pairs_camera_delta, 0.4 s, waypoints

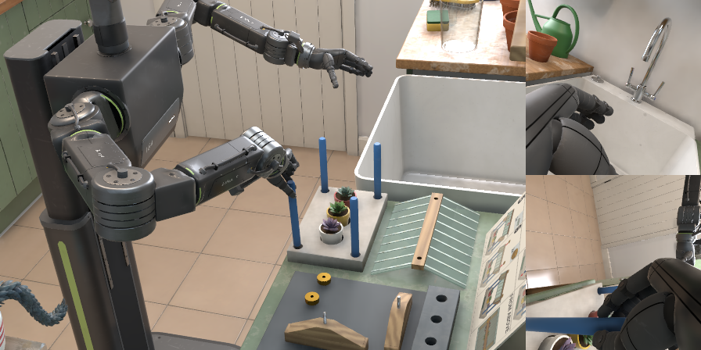R 54 29 1574, 52 65 55, -20 -53 82, 10, tips 13 26 105, 20 49 106, 5 49 106, -9 35 48, -18 34 44. L 214 -236 1908, 53 73 -43, -85 43 -32, 81, tips 13 10 103, 18 -89 104, 3 -90 105, -11 -90 102, -24 -88 86. Base. Camera 1043, -8 -84 -53

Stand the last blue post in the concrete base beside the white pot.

R: position x=+1 y=+5 z=+4 rotation rx=-0.1 ry=+0.0 rz=+0.0 grip=-10 thumb thumb_x=+0 thumb_y=+10 thumb_z=-2 index index_x=-1 index_y=-4 index_z=-1 middle middle_x=+0 middle_y=-5 middle_z=-2 ring ring_x=+0 ring_y=-1 ring_z=+0 little little_x=+0 little_y=+0 little_z=+0 | L: rotation rx=+0.0 ry=+0.0 rz=-0.1 | base forward=+0 left=+0 turn_left=+0.0
